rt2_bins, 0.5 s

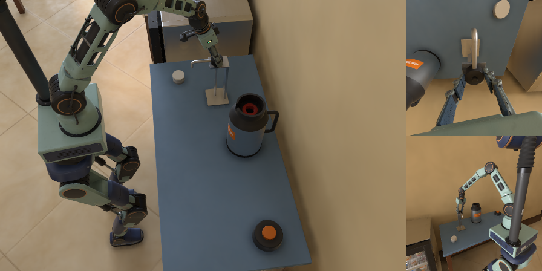R 588 205 267, 32 5 -94, -15 99 0, 50. Camera 278 -820 1334, 13 52 -84, 97 -24 0

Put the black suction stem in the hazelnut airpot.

0 128 128 193 128 128 128 181
